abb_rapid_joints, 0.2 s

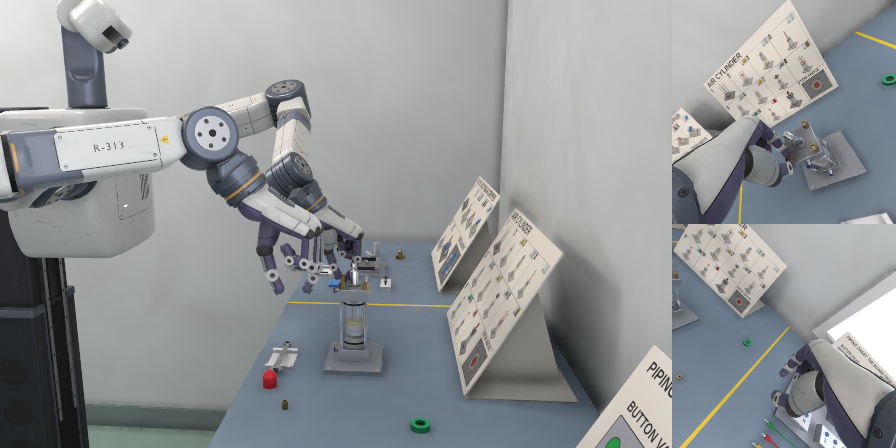R joints 129 83 -122 117 82 -61 26, 500 -370 273, 0 0 -100, 98 17 0, 12, tips 15 28 124, 16 66 126, 7 44 74, -10 40 66, -22 39 60. L joints 108 18 -117 109 61 -71 106, 537 23 175, 0 1 -100, -99 -11 0, 0, tips 16 -37 124, 16 -57 125, 6 -44 63, -10 -41 57, -22 -41 52. Torso joints 710. Base. Camera 629 -1146 517, -9 98 -20, 100 9 -1
T_ROB_R: MoveAbsJ [129.4,82.9,-121.7,116.8,82.2,-60.8,26.3], vmax, fine, tool0;
T_ROB_R: g_MoveTo 11.9;
T_ROB_R: Set_thumb [15.1,27.8,124.2];
T_ROB_R: Set_index [15.5,65.9,125.6];
T_ROB_R: Set_middle [6.5,43.6,73.8];
T_ROB_R: Set_ring [-10.3,40.3,65.6];
T_ROB_R: Set_little [-21.5,39.0,59.7];
T_ROB_L: MoveAbsJ [107.6,17.9,-116.9,109.0,60.8,-71.4,106.3], vmax, fine, tool0;
T_ROB_L: g_MoveTo 0.0;
T_ROB_L: Set_thumb [15.7,-36.6,124.2];
T_ROB_L: Set_index [16.4,-57.1,125.3];
T_ROB_L: Set_middle [6.5,-44.2,63.4];
T_ROB_L: Set_ring [-9.6,-41.4,56.8];
T_ROB_L: Set_little [-21.5,-40.9,51.6];
Set_torso [710.3];
Set_base [0.0,0.0,0.0];

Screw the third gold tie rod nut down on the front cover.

T_ROB_R: MoveAbsJ [129.3,82.9,-121.7,116.6,82.2,-60.8,26.2], vmax, fine, tool0;
T_ROB_R: g_MoveTo 12.0;
T_ROB_R: Set_thumb [15.0,27.7,124.2];
T_ROB_R: Set_index [15.4,65.8,125.5];
T_ROB_R: Set_middle [6.5,43.1,73.3];
T_ROB_R: Set_ring [-10.3,40.3,65.7];
T_ROB_R: Set_little [-21.2,39.0,59.7];
T_ROB_L: MoveAbsJ [108.5,23.0,-118.4,110.9,58.0,-58.6,91.0], vmax, fine, tool0;
T_ROB_L: g_MoveTo 0.3;
T_ROB_L: Set_thumb [15.6,-46.1,120.7];
T_ROB_L: Set_index [17.5,-47.5,121.3];
T_ROB_L: Set_middle [6.4,-44.1,63.2];
T_ROB_L: Set_ring [-10.1,-42.2,56.2];
T_ROB_L: Set_little [-21.1,-40.8,51.7];
